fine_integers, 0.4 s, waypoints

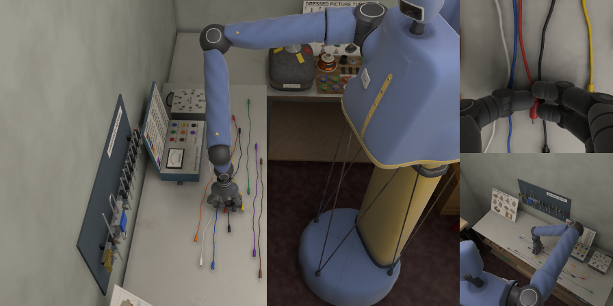R 679 -28 809, 0 0 -100, -95 31 0, 0, tips 0 -14 160, 15 4 159, -15 11 161. Base. Camera 898 1048 2503, -14 -62 -77, -97 24 -2
67923,-2831,80914,18454,-25395,-46,0,0,-1414,15954,1517,415,15871,-1517,1118,16065,0,0,0

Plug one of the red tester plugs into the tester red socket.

68570,-1783,92488,14717,-28700,-3026,58,0,129,14918,1517,-586,15271,-1517,-385,15257,-1,2,-1
